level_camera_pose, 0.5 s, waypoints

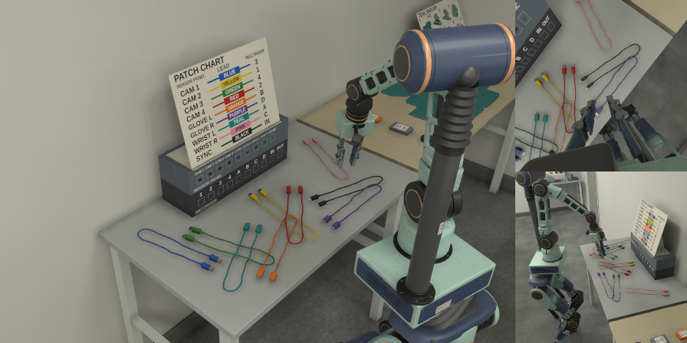R 278 933 1428, -3 97 23, 98 -1 18, 28. Base. Camera 1149, 0 57 82, 100 0 0
R569733607497597523598499518028 B500500500

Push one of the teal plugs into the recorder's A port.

R527754597505591542599500489028
